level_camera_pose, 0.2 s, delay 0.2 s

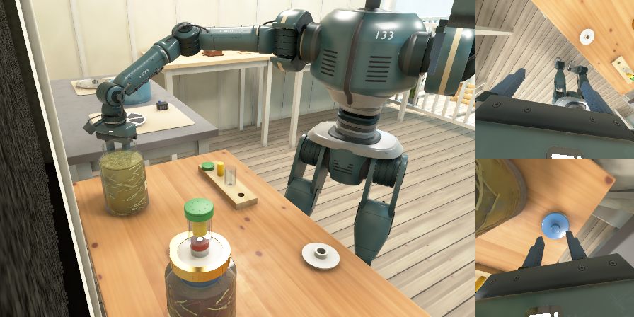R -348 494 943, 0 100 -1, -94 0 34, 43. L 415 131 615, 0 100 0, -85 0 53, 110. Base. Camera 568, 1 45 89, 100 -2 0
R413624486500600499406500534043 L604533404500600500415500553110 B500500500

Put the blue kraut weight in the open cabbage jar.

R411627485499600499407499538043
